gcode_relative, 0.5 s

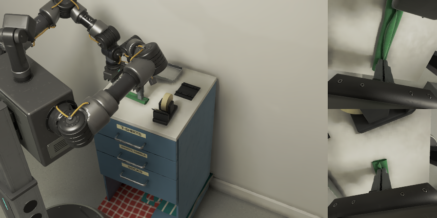R 545 -33 31, 0 0 -100, -96 -28 0, 2. L 509 96 31, -1 0 -100, -96 -27 0, 2. Base. Camera -454 -1250 1441, 50 53 -69, 71 -70 -2

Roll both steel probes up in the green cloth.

T1 G91 G1 X-0.3 Y0.1 Z0.3 A0.0 B0.0 C0.0 S23.0
T2 G91 G1 X0.3 Y0.3 Z0.2 A0.0 B0.0 C0.0 S21.7
